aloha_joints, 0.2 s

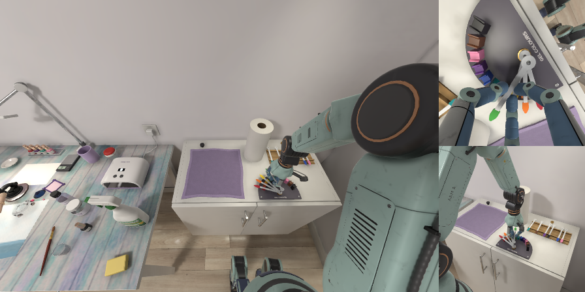R joints 4 23 120 1 28 -121, 397 -29 57, 1 0 -100, -44 90 -1, 10, tips 0 -15 147, 10 6 146, -12 7 146. Torso joints 253. Base. Camera 51 215 697, 65 4 -76, 6 -100 0
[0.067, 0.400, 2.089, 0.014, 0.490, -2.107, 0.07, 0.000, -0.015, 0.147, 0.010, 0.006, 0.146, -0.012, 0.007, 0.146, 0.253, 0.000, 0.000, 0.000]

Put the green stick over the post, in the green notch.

[0.067, 0.401, 2.093, 0.014, 0.485, -2.108, 0.00, 0.000, -0.011, 0.145, 0.008, 0.004, 0.145, -0.011, 0.005, 0.146, 0.253, 0.000, 0.000, 0.000]
